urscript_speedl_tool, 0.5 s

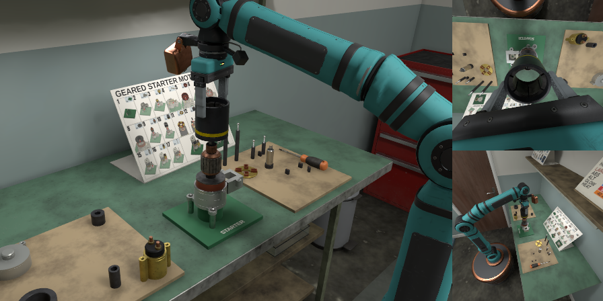R -21 332 922, 0 100 0, -52 0 -85, 81. Base. Camera 654, 2 44 90, 100 -4 0

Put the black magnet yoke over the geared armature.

speedl(in_tool([0.002, 0.004, 0.082, 0.00, 0.00, 0.02]), a=5)
rq_move(92)
set_base([0.000, 0.000, 0.000])
